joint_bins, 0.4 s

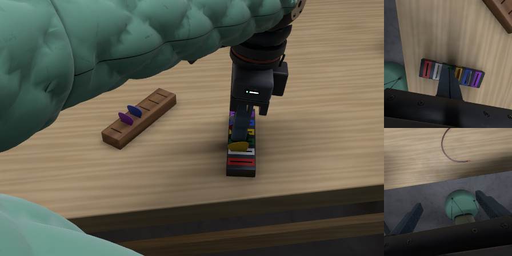R joints 104 23 -83 108 -74 97 -93, 638 71 218, 0 0 -100, 0 -100 0, 110. L joints 118 56 -124 108 95 -79 121, 753 374 35, 4 12 -99, 96 -29 0, 0. Torso joints 478. Camera 250 529 463, 77 -13 -63, -19 -98 -3

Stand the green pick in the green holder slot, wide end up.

128 128 128 128 128 128 128 255 128 128 128 128 128 128 128 30 128
